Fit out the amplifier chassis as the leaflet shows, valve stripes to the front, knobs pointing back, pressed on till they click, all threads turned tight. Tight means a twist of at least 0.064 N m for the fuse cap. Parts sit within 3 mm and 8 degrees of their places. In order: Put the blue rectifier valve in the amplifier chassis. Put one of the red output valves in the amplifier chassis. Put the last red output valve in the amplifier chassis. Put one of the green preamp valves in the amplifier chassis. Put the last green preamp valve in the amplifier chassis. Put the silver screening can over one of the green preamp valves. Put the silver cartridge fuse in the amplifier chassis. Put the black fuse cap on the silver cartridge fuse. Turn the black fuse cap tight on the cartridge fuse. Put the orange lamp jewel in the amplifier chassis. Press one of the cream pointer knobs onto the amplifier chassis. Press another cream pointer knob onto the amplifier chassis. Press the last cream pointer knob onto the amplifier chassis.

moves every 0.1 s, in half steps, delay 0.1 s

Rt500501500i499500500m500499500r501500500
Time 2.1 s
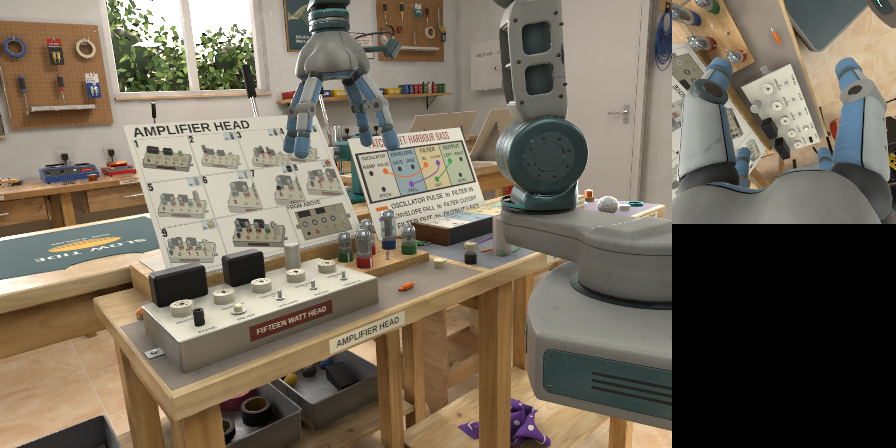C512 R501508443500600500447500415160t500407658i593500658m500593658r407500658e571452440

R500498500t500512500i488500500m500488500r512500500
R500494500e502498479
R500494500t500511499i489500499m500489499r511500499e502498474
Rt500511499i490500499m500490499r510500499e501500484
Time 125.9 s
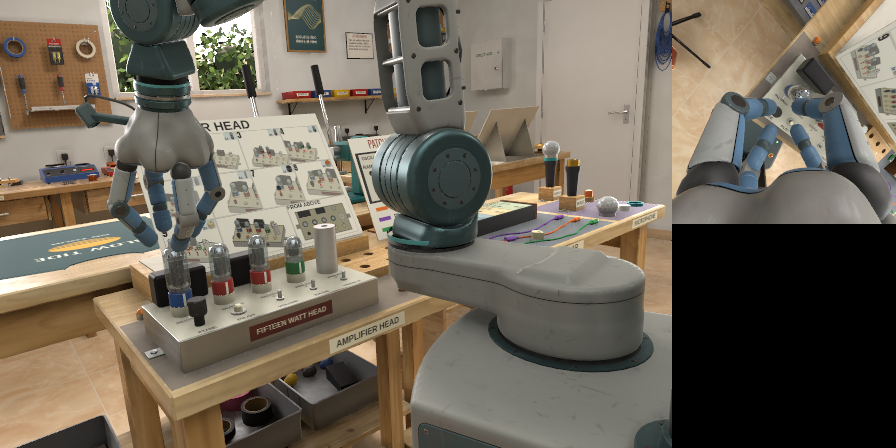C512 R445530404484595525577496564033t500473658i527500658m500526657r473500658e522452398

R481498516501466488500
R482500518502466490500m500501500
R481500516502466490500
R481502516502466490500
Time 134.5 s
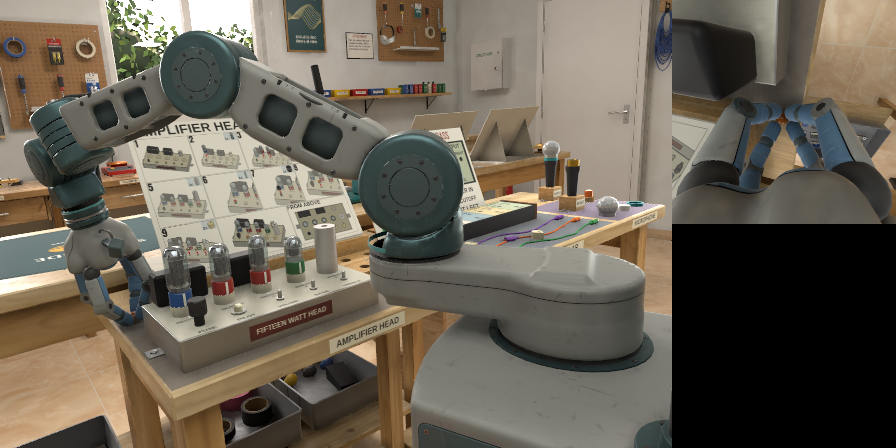C512 R413570436515597516401514508020t500480658i518500656m500519657r479500658e466485403

Ri506500501r497500500
Rm500503500
R500500500496498502500
R501502502492494506500i502500500
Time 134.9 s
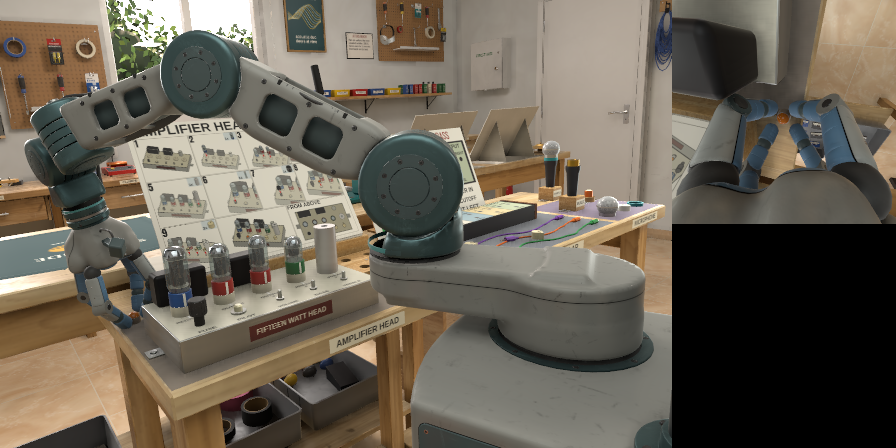C512 R413570436515598515401514508030t500475658i523500657m500525657r475500658e466484403

R503502505488490511500
R505504506484490513500t500501500i502500501
R505504504482490514500m500500501
R505506504480488514500i501500501
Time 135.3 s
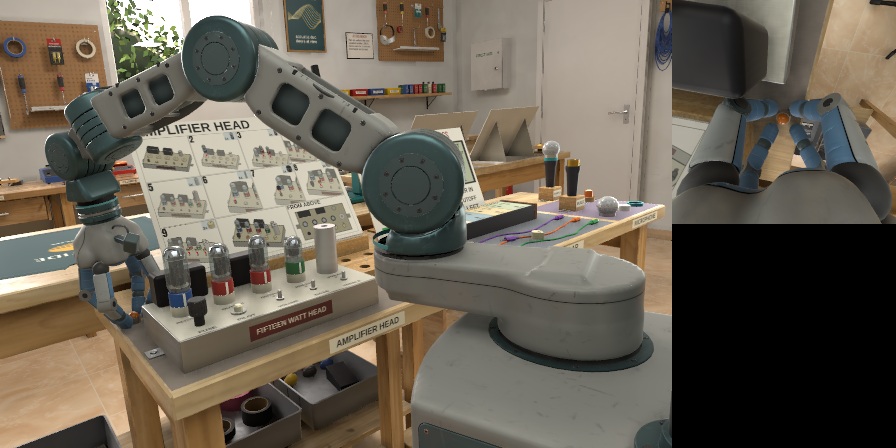C512 R413570436506600507400506500029t500476658i524500657m500525657r475500658e473479410

R505506504486490512500
R504506503492496506500
hold
hold
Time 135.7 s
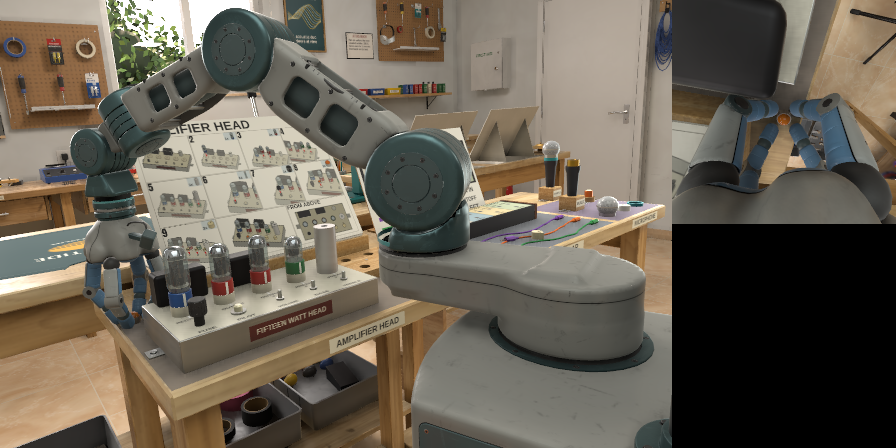C512 R413570437500600500400500495029t500476658i524500658m500524658r476500658e476477414

Rt500506500i495500500m500494500r506500500
Ri494500500
Rt500506500i494500500m500494500r506500500
Rt500506500i494500500m500494500r506500500
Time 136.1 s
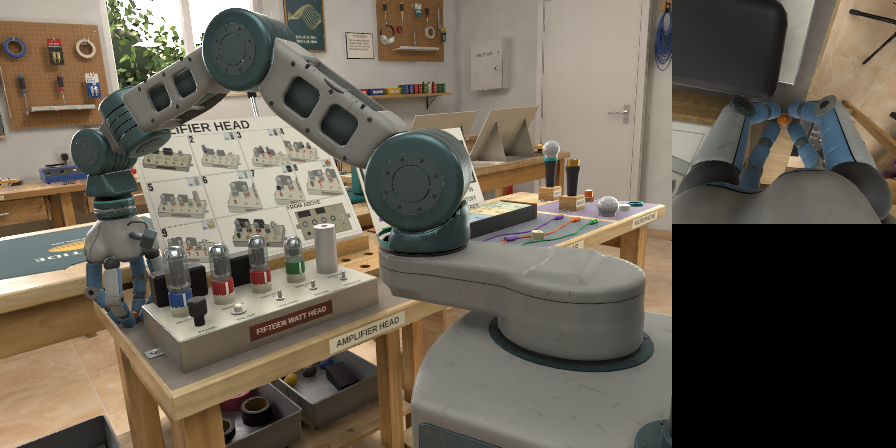C512 R413570437500600500400500495019t500482658i519500658m500519658r481500658e476477414

Rt500502499i494500499m500499499r506500499
Rt500503499i497500499m500497499r503500499
Rt500505497i493500496m500492496r507500496
Rt500508496i489500494m500487494r511500494
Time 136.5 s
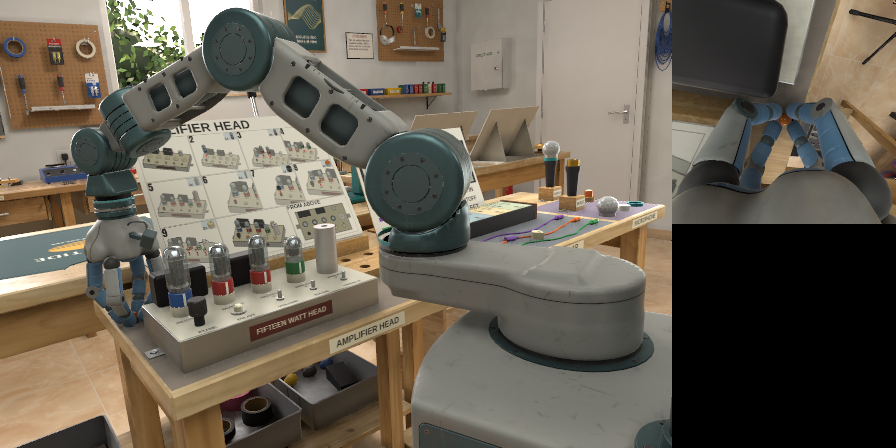C512 R413570437500600500400500495016t500483658i518500658m500519658r482500658e476477414

R500502500t500509495i487500493m500485493r513500493
R502484499
R502462499
R502434499
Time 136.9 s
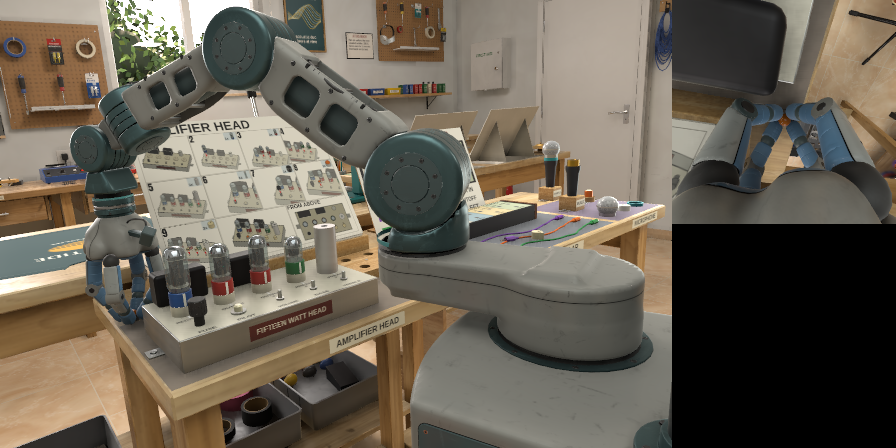C512 R413567437500600500400500495015t500485657i517500657m500518658r483500657e477476414

R502414499
R511404495500502500500
R524404490500506500500
R542412481500510500500
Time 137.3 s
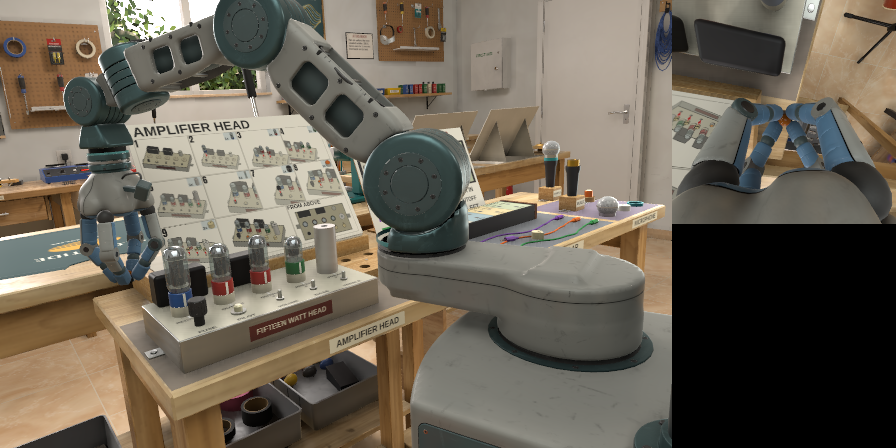C512 R416548435499600500400499497014t500485657i517500657m500518658r483500657e483469411

R557424471499514498500e562454484
R571440464499518498500
R581454461499522498500
R587466455499524498500
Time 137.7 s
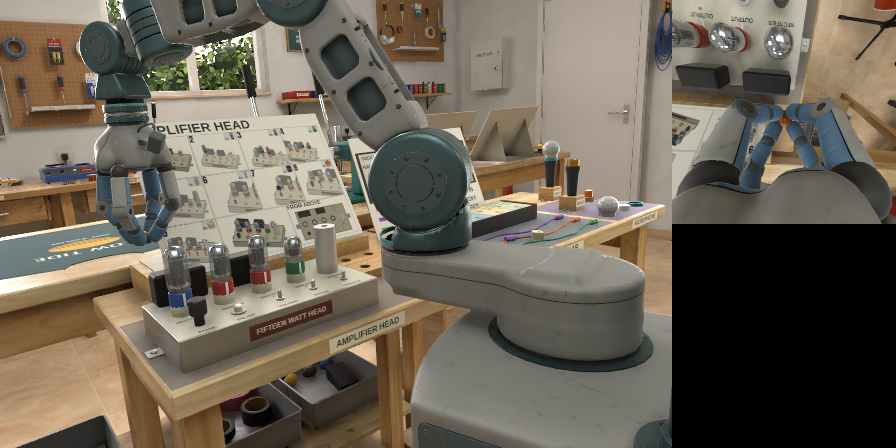C512 R430534429499600500400499510014t500485657i517500657m500518658r483500657e499458406

R589476454499524498500
R592486455499524498500
R592494455499522498500
R585516456498522496500
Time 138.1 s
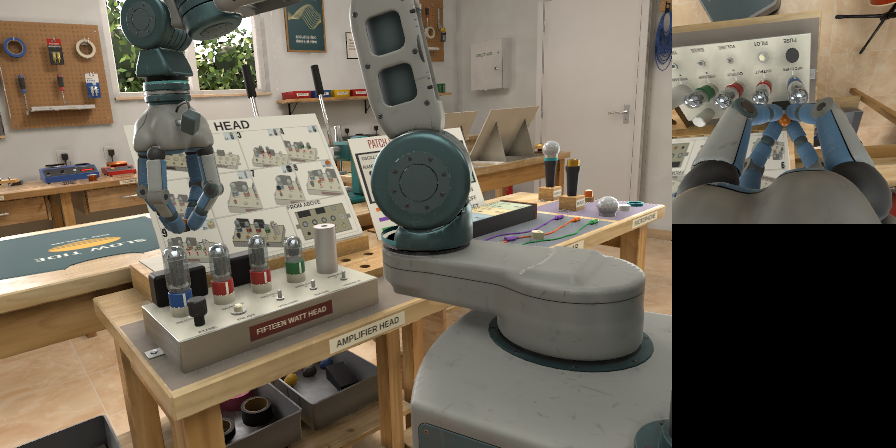C512 R449530419499600501404499527014t500485657i517500657m500518658r483500657e519452400

R575540462498520496500t500507497i487501494r512501494
R553566473499514498500
R534580483499508498500
R518578491
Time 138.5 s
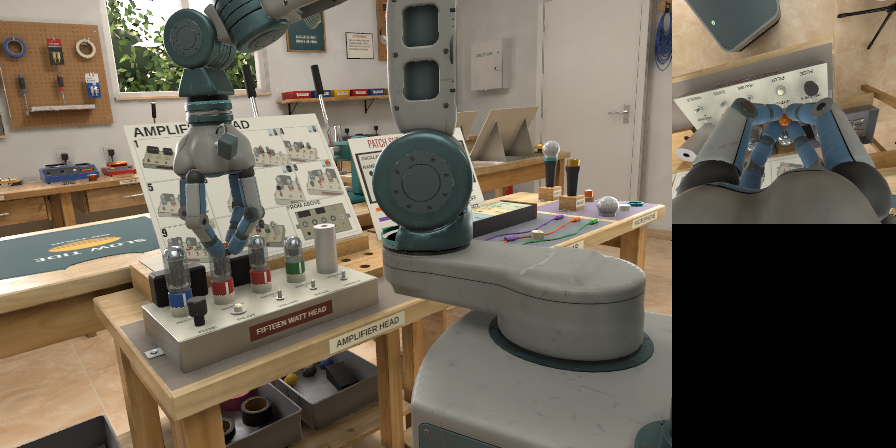C512 R461543413500600501407500537015t500484657i517500658m500518658r483500657e527452398

R507566496
R502548499
R500534500
R500518500i487501493m500485493r512501494
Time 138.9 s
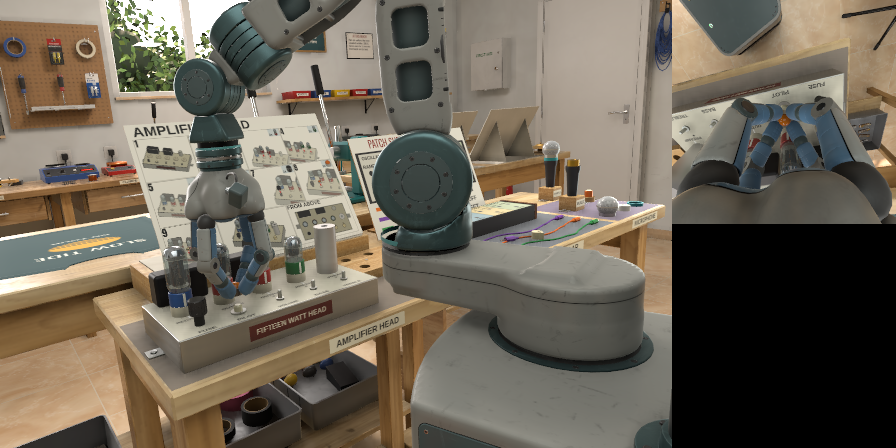C512 R462554412501600500407500537015t500484657i517500658m500518658r483500657e522452399

hold
hold
hold
Ri487501494r512501494
Ri487501494r512501494
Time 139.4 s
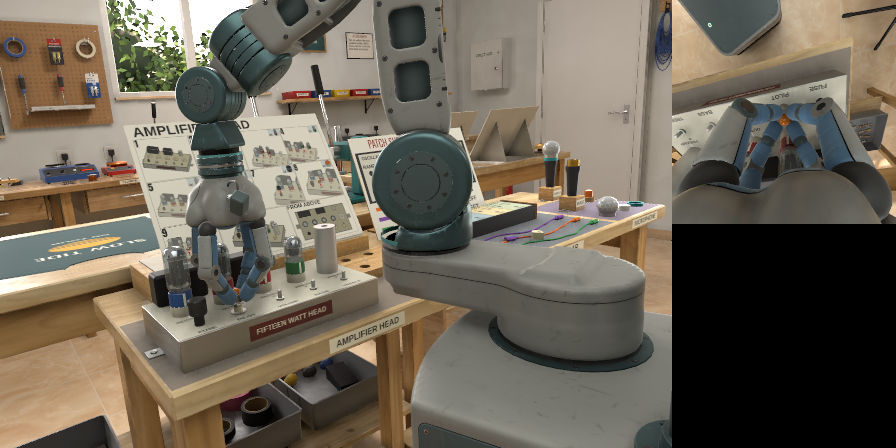C512 R462555412500600500407500537014t500484657i517500657m500518658r483500657e522452399

Ri487501494r512501494
Ri487501493r512501494
Ri487501493r512501494
R501506502i487501493r512501494
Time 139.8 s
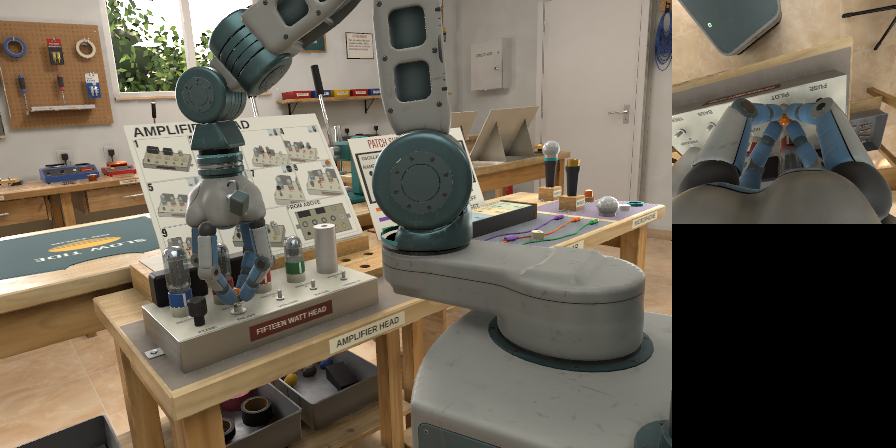C512 R462555412500600500407500537014t500484657i517500657m500518658r483500657e522452399

R503512501i487501493r512501494
R500516500i487501493r512501494
R500514500i487501493r512501494
Ri487501493r512501494
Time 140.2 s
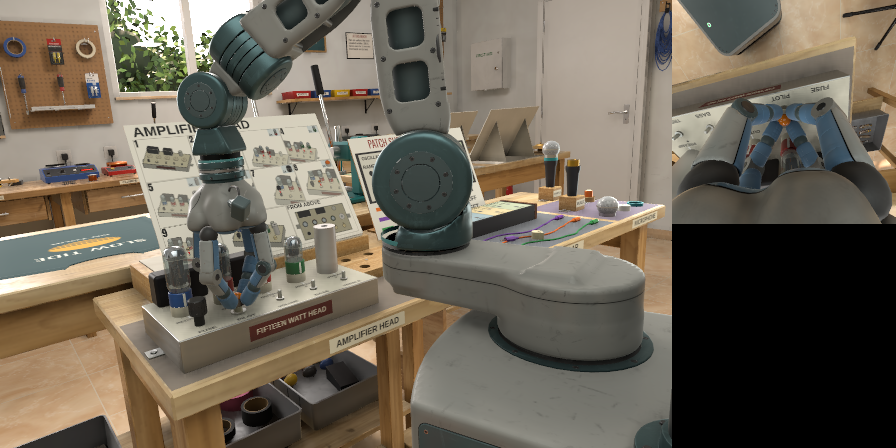C512 R462557413500600500407500537014t500484657i517500657m500518658r483500657e520452399

Ri487501493r512501494
Rt500507497i487501493r512501494
Ri487501494r512501494
R500502500t500509496i485501492m500483491r514501493
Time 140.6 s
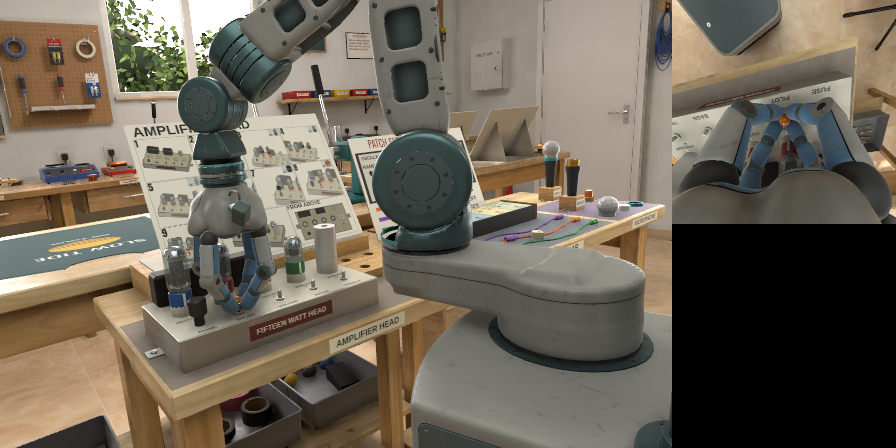C512 R462558412500600500407500537014t500484657i517500657m500518658r483500657e520452399

R500508500t500510495i483501491m500482490r516501492
R500516500i483501491m500481489r516501491
R500518500i483501491r516501491
R501522502i483501491m500482490r516501491
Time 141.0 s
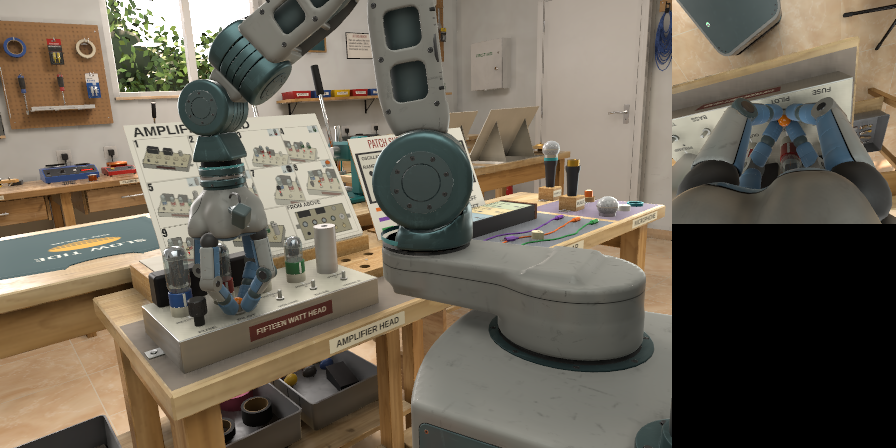C512 R462559412500600500407500537014t500484657i517500657m500517657r484500657e519452399

R501520502i483501491r516501492
R501516502t500512495m500483492
R501508502
R501502502
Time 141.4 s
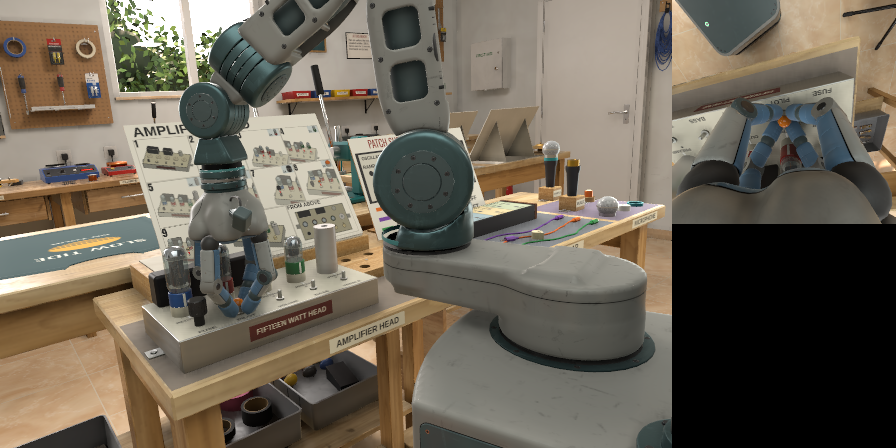C512 R462559412500600500407500537014t500484657i517500657m500517657r484500657e519452399

R501498502
R501494502
hold
hold
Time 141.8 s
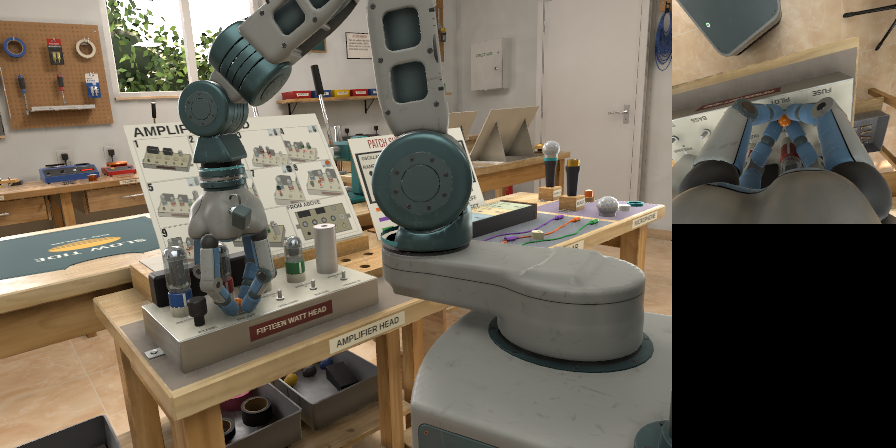C512 R462559412500600500407500537014t500484658i517500657m500518658r484500657e520452399

Rt500509496i487500494m500486493r513500494
R499496503t500503499i496500498m500495498r504500498
Rt500499500i501500500m500501500r499500500
Rt500497500i503500500m500503500r497500500
Rt500495499i504500499m500505499r495500499
R500498500t500493499i507500499m500506499r493500500
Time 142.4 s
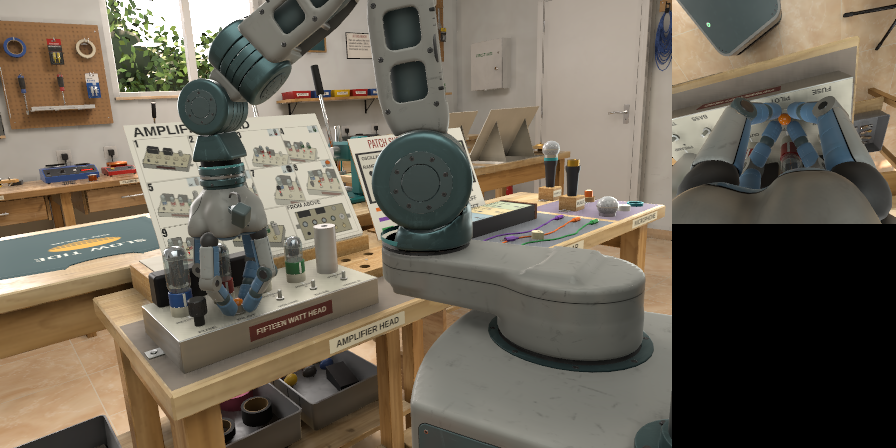C512 R462558413500600500407500537021t500480658i521500658m500520658r481500657e520452399

Ri505500500m500504500r495500500
Rt500498500i502500500m500502500
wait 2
R500496500
R500478500
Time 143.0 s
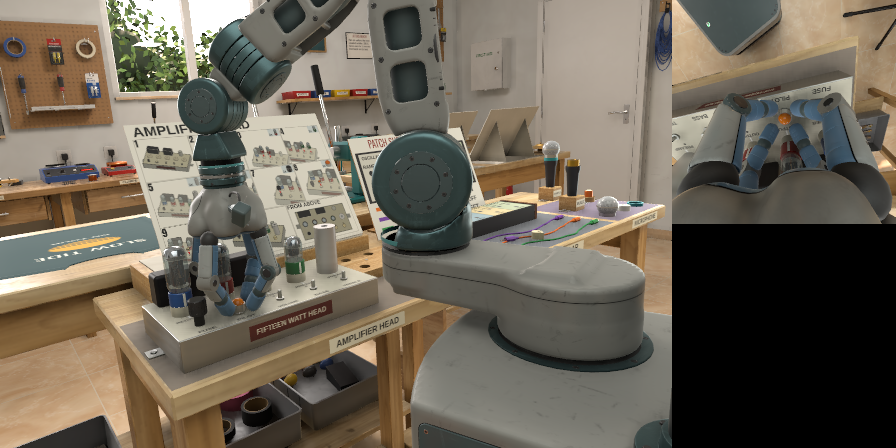C512 R462558413500600500407500537029t500476657i525500657m500524657r476500657e520452399

R500456500
R503432501500502500500
R505414504500504500500
R518408513500510500500
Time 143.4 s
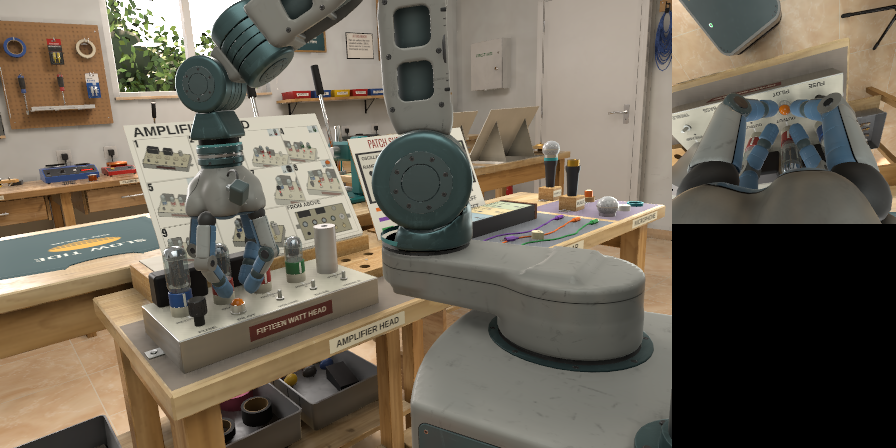C512 R463547413500600500408500538029t500476657i525500657m500524657r476500657e528452397

R532412527499518498500
R547436539499528498500
R555464546499534498500
R561488550499536498500
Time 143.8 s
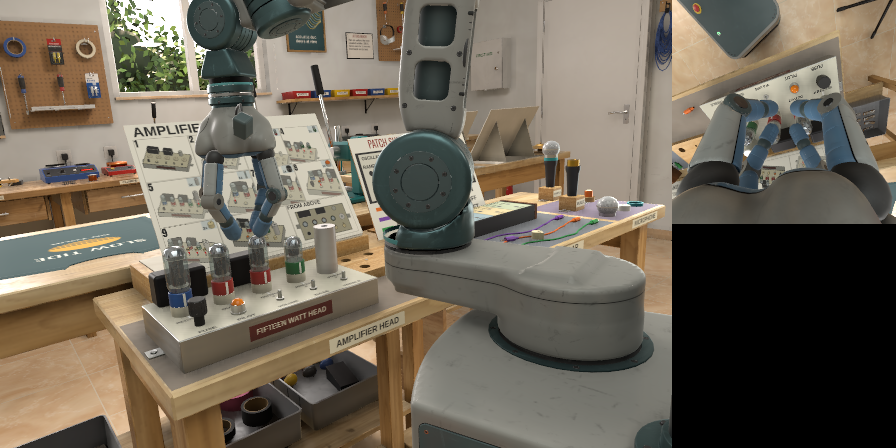C512 R470531419499600500414500552029t500476657i525500657m500524657r476500657e539453396

R561502550500536500500
R561510550500536500500
R561514550501536497500
R561518550501536497500e525502501
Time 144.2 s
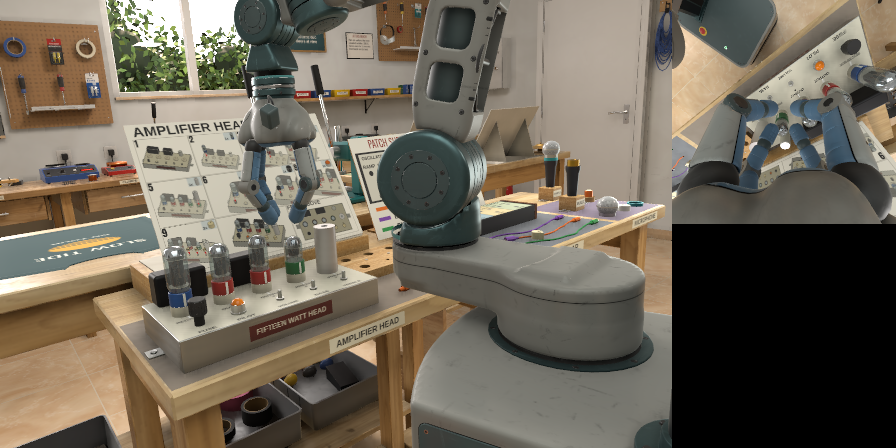C512 R483532430499600500431500573029t500476657i525500657m500524657r476500657e546454394

R561518550500536500500
R561516550500536500500
R560516548502536499500
R560516548502536499500
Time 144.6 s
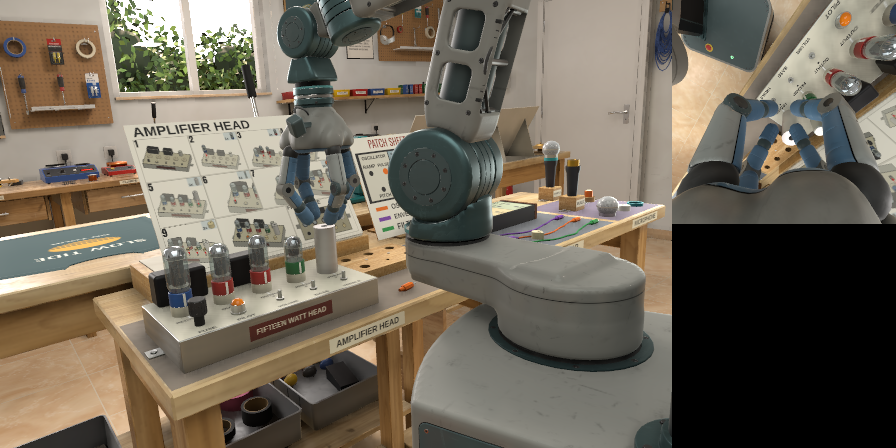C512 R496535440499600500453500588029t500476657i525500657m500524657r476500657e550454394

R561516550500536500500
R561516550500536500500
R560518548501536497500
R560518548501536497500
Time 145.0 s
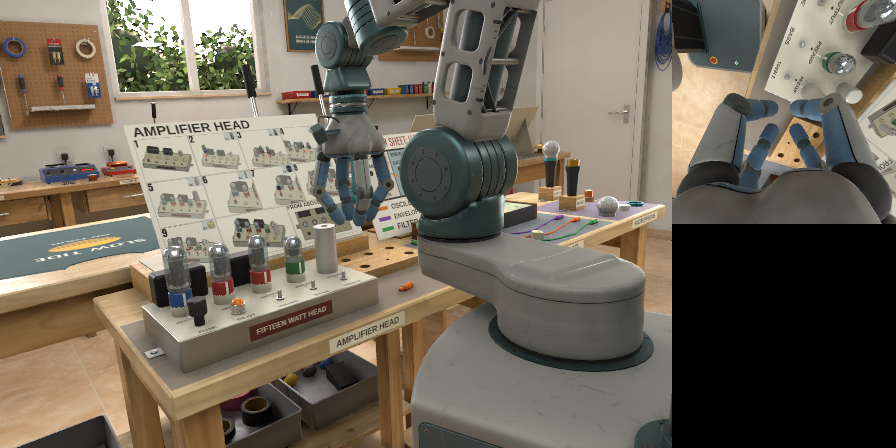C512 R509539451499600499478500598029t500476657i525500657m500524657r476500657e550454395

R561516550500536500500
R561516550500536500500
R561516550502534499500
R559518549502534499500
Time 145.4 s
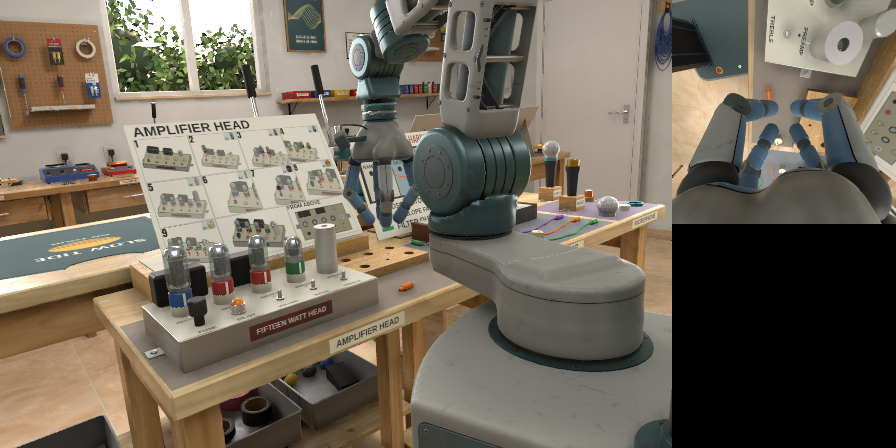C512 R522543461500600499505501600029t500476657i525500657m500524657r476500657e549453400

R560518548502536499500
R561518550502536499500
R561522550502536499500
R559530549502536499500
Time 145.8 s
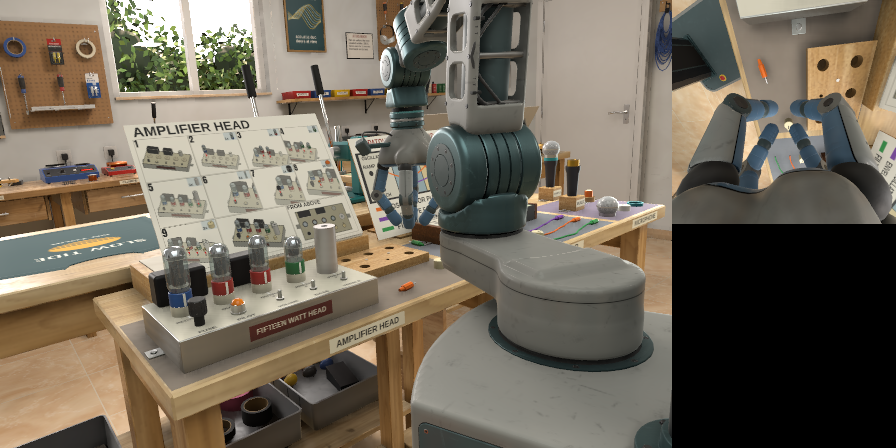C512 R535547472500600500531500595029t500476657i525500657m500524657r476500657e549452409

R557538545502534499500
R545548535500526500500
R532552527500518500500
R516546514502510499500
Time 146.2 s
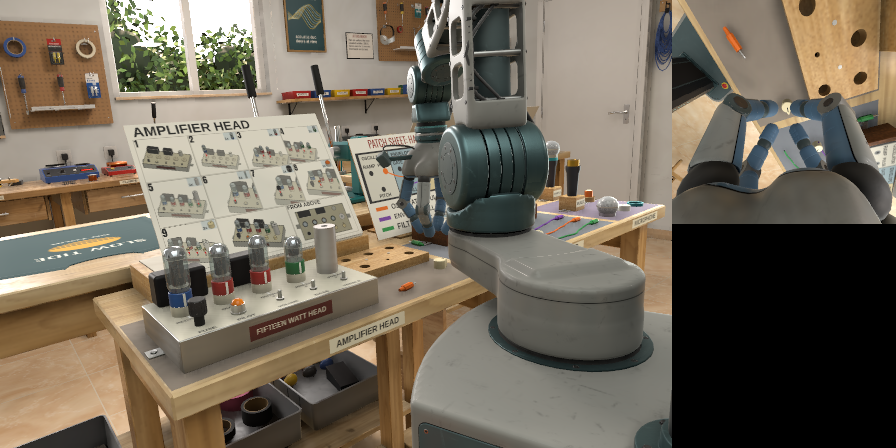C512 R546556481500600499551501586029t500476657i525500657m500524657r476500657e551452422

R505532504
R499516498
hold
hold
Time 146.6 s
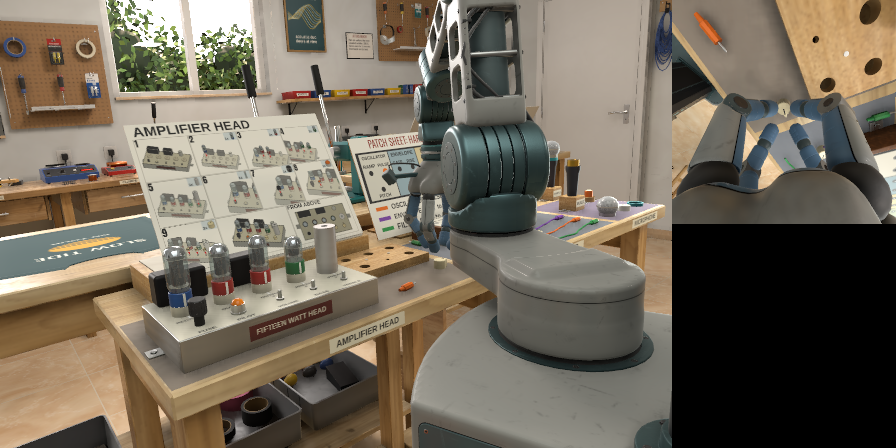C512 R547562482500600500554500584029t500476657i525500657m500524657r476500657e550453425

hold
hold
R500514500
R500528500500502500500
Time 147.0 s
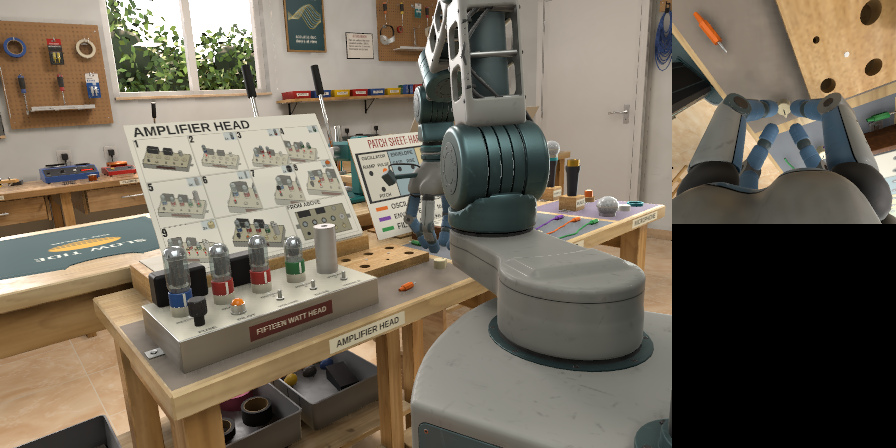C512 R547563482500600500553500585029t500476657i525500657m500524657r476500657e550453425

R500534500
R500532500
R500526500
R500518500
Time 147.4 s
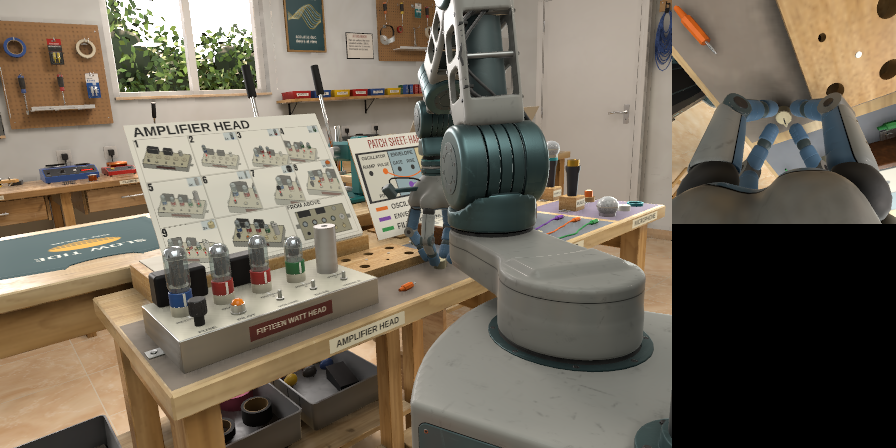C512 R547569482500600500554500584029t500476657i525500657m500524657r476500657e550454430

R501510497
hold
R500500500
hold
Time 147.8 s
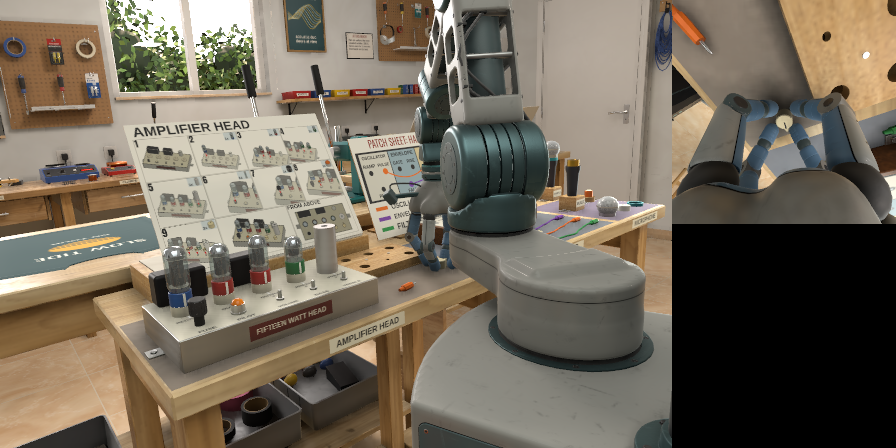C512 R547571482500600500554500584029t500476657i525500657m500524657r476500657e550454431

Rt500505500i496500500m500495500r505500500
hold
Rt500505500i496500500m500495500r505500500
Rt500505500i496500500m500495500r505500500
Rt500500499i496500500m500499500r502500500
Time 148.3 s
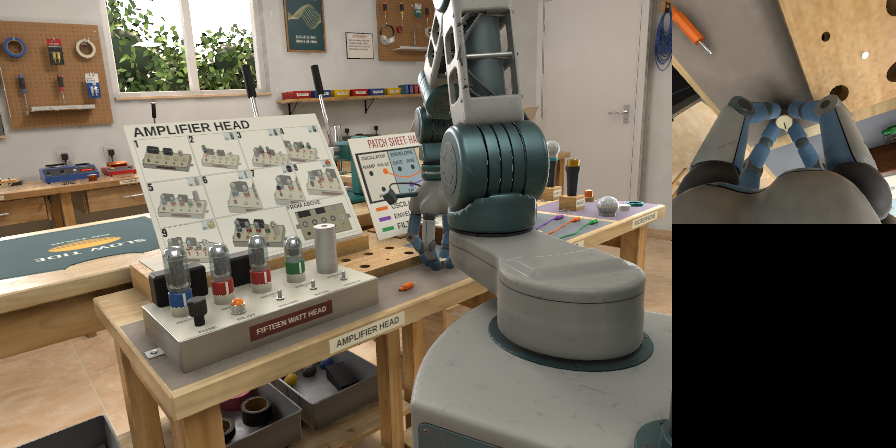C512 R547570482500600500554500584020t500481658i520500657m500520658r480500658e550454431

Rt500499499i498500500m500500499r500500499
Rt500506497i494500497m500492496r508500496
Rt500511496i488500494m500485493r515500493
R500498500t500514494i483500490m500480490r519500490
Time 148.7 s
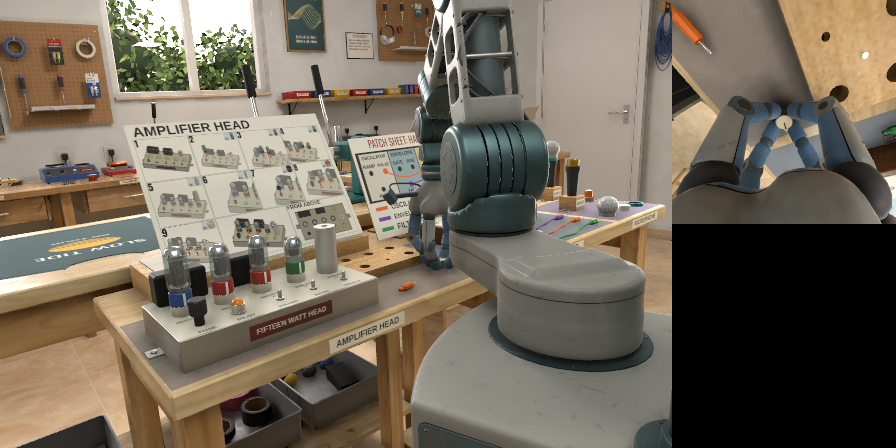C512 R547571482500600500554500584018t500482657i519500657m500519657r482500657e550454431

R496478497500498500500i483500491
R492458493500494500500
R479440481500484500500i484500492
R464434469500474500500
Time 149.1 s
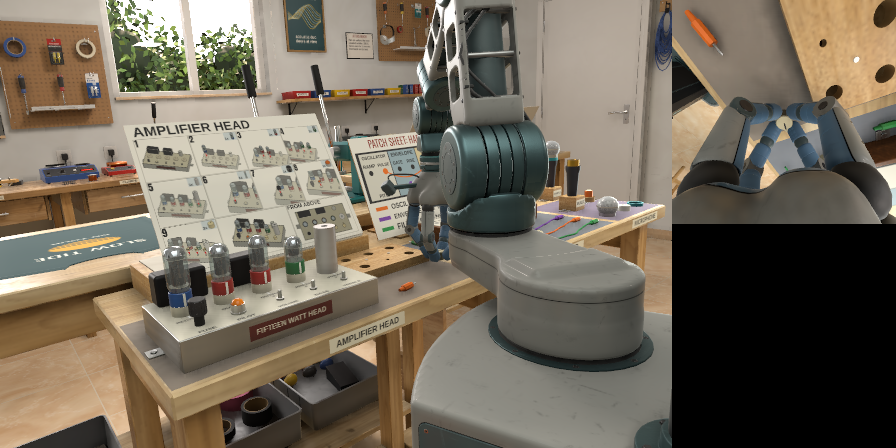C512 R545563480500600500549500587017t500483657i518500657m500519657r482500657e550453423

R453440461500468500500e501494432
R448450459498464501500
R450460458498464501500
R447466458497464499500
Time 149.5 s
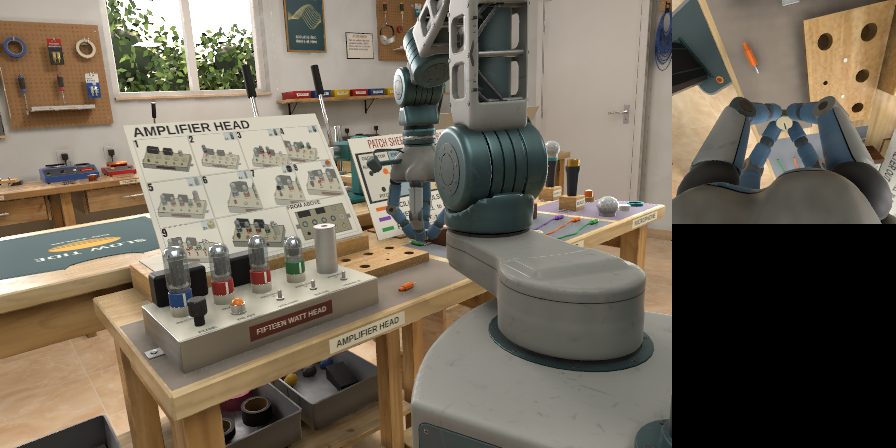C512 R535551472500600501526499596017t500483657i518500657m500519657r482500657e550452409

R447468458497464499500
R448470459498464501500
R449474457500464500500
R449476457500464500500
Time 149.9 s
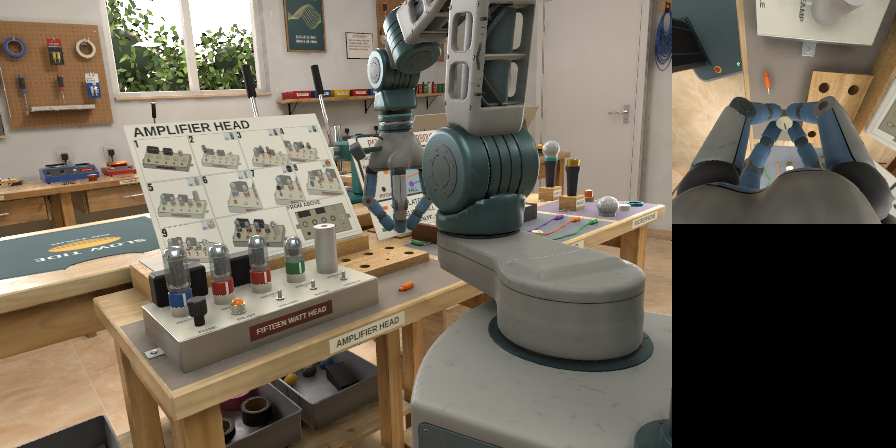C512 R524545462500600501500499600017t500483657i518500657m500519657r482500657e550453400

R449478457498464501500
R450478458498464501500
R448478459498464501500
R447478458498464501500
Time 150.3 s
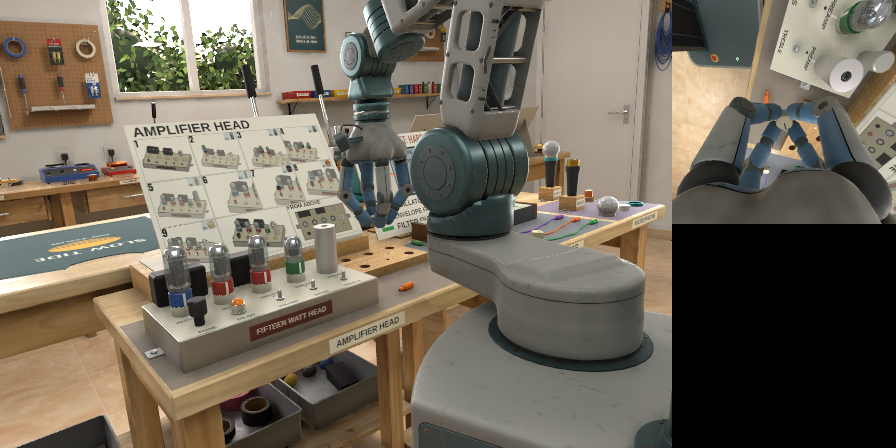C512 R513540453500600500473500596017t500483657i518500657m500519657r482500657e551454396

R450480458500464500500
R450480458500464500500
R448480459500464500500
R448484459497464499500
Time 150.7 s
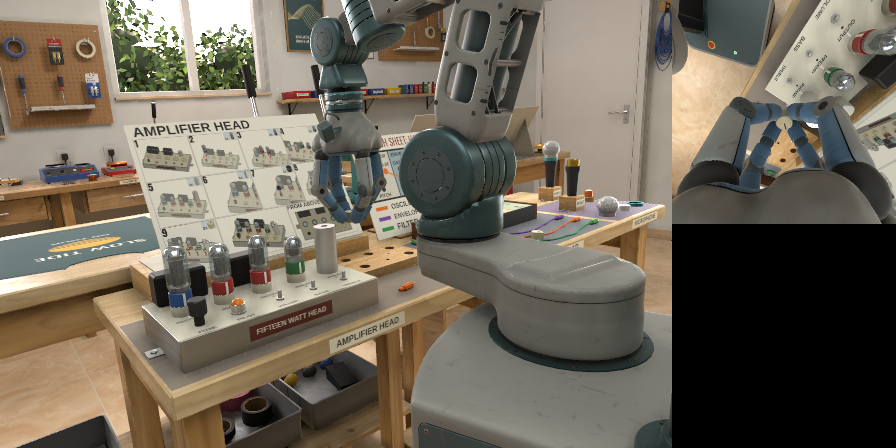C512 R502536444500600501448499586017t500483657i518500657m500519657r482500657e552455394

R449488457497464499500
R449490457498464501500
R450494458500464500500
R448498459500464500500
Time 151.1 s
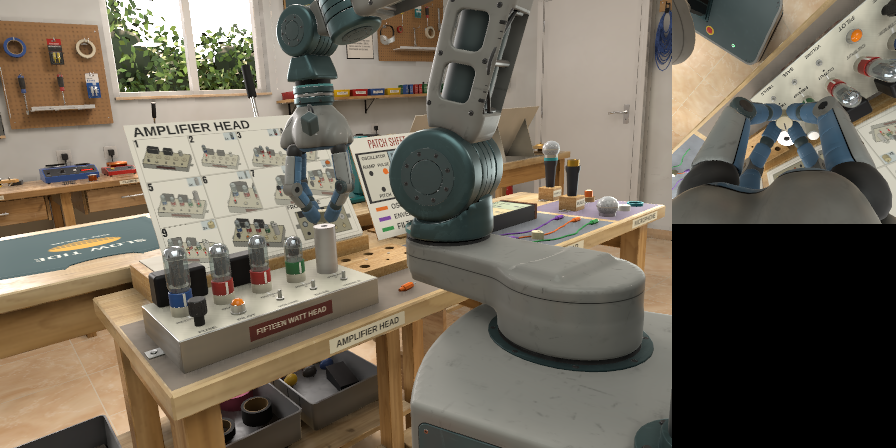C512 R491534435501600500428500569017t500483657i518500657m500519657r482500657e549454395

R448508459498464501500
R450520458498464501500
R452538459501466502500
R457556464501468502500
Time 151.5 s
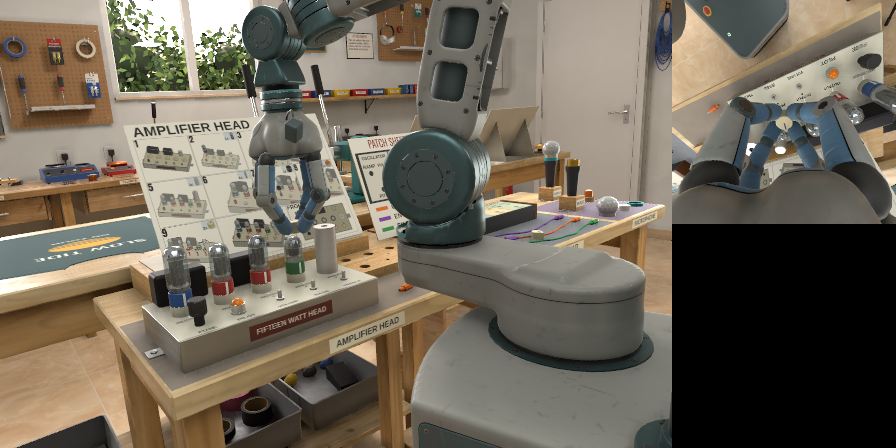C512 R480538426501600500412500548017t500483657i518500657m500519657r482500657e543453397

R469566475498478501500
R485566488498488501500
R496552497
R500536500t500511495i484500491m499482491
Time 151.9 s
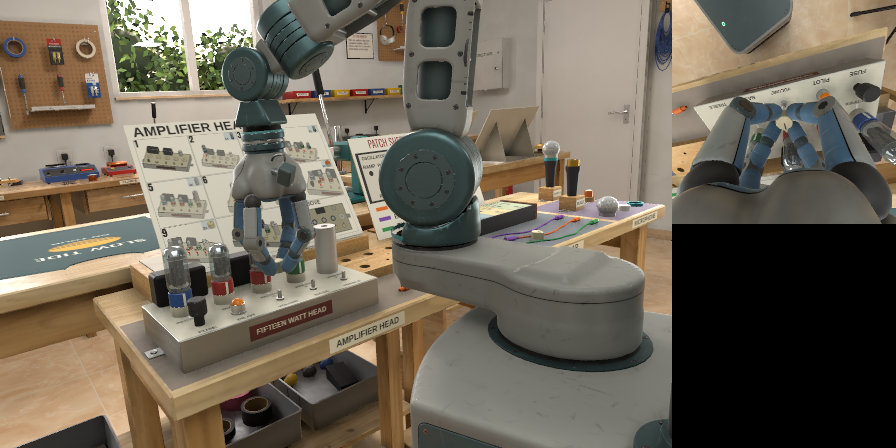C512 R476551422501600500407501537017t500483657i518500657m500519657r482500657e535452400

R501518502
Rm499482491
Rm499482491
Rm499482491
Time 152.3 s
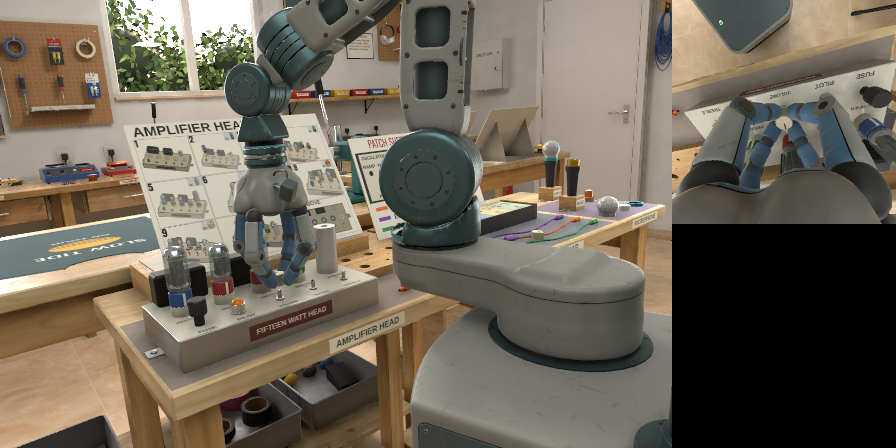C512 R476553423500600500407500538017t500483657i518500656m500518657r482500657e534452400

R500500500m499482491
Rm499482491
Rm499482491
Rm499482491
R500502500m498482491
R502508499m498482491
R502514499500498500500m498482491
R502518499m498482491
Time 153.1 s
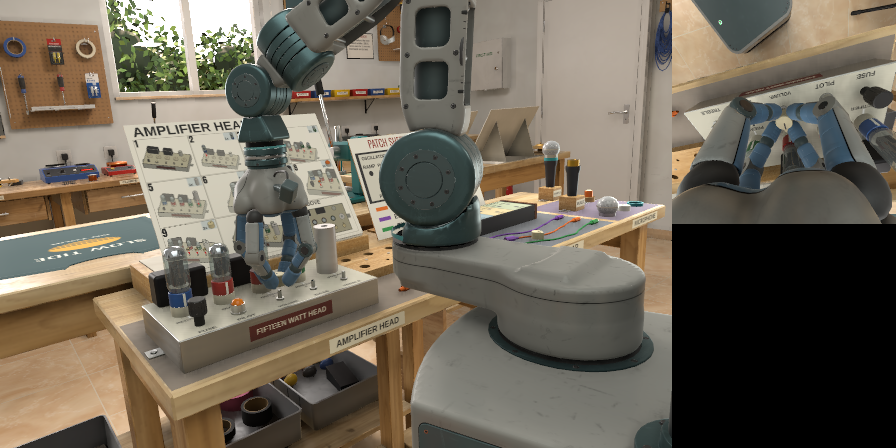C512 R476555422500600500407500538017t500483657i518500656m500518657r482500657e533452401

R500518500m498482491
R500512500m498482491
Rm498482491
Rm498482491
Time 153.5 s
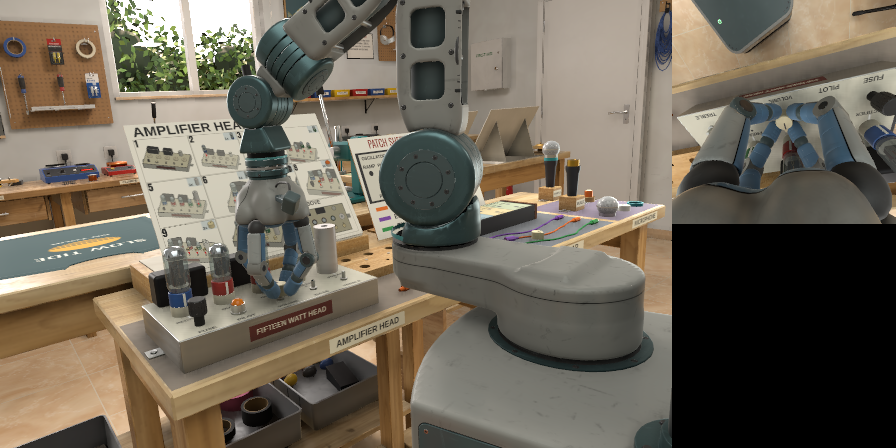C512 R476558422500600500407500537017t500483657i518500656m500518657r482500657e531452401

Rm498482491
Rt500514493i481500489m498479488r521500488
R502508499t500516491i476500486m498475485r525500485
R502516499t500517491m498474485r526500485
R500520500i476500485m498474485
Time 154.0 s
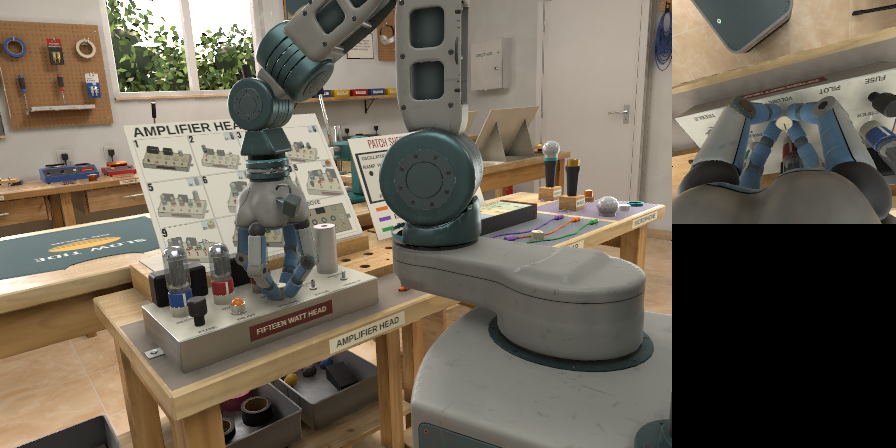C512 R476559422500600500407500537016t500483657i517500656m500518657r482500657e531452401

R500520500m498474485
R500520500
hold
R500508500
R500500500
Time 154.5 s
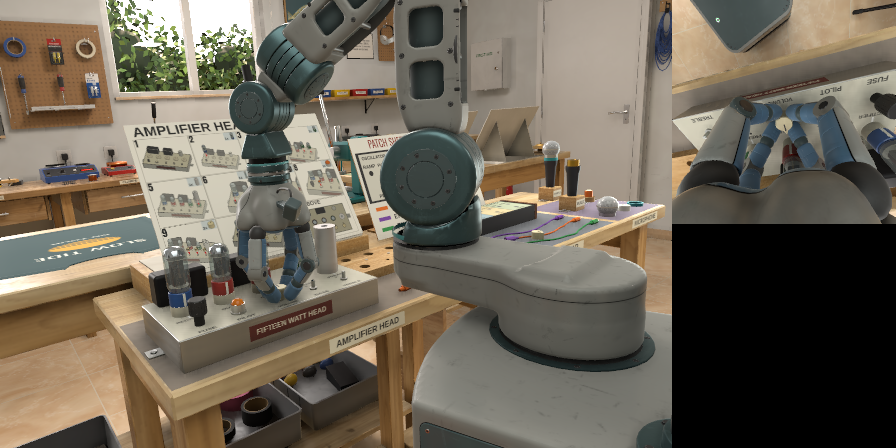C512 R476559422500600500407500537016t500483657i517500656m500518657r482500657e530452402

R500496500
R500492500
R500490500
hold
hold
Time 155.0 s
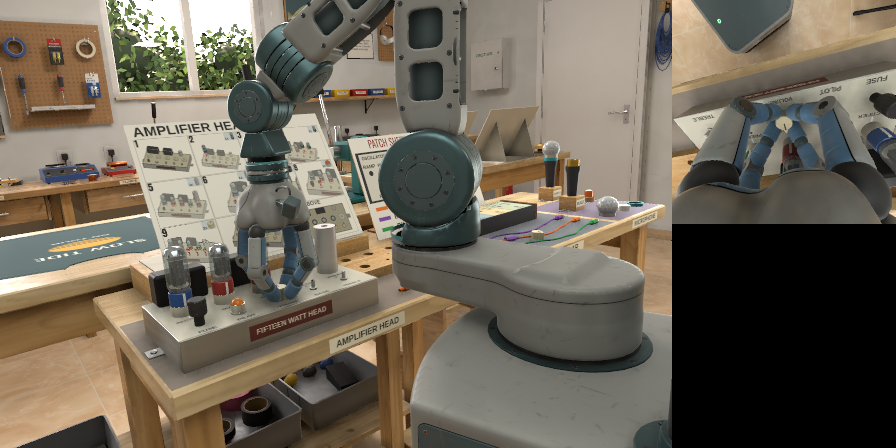C512 R476559422500600500407500537016t500483657i517500656m500518657r482500657e531452401

Rt500513493i482500490m500480489r520500489
Rt500505498i494500497m500493497r507500497
Rt500499500i501500500m500501500r499500500
Rt500497500i503500500m500503500r497500500
Rt500495499i504500499m500505499r495500499
Rt500492499i509500500m500508499r492500499
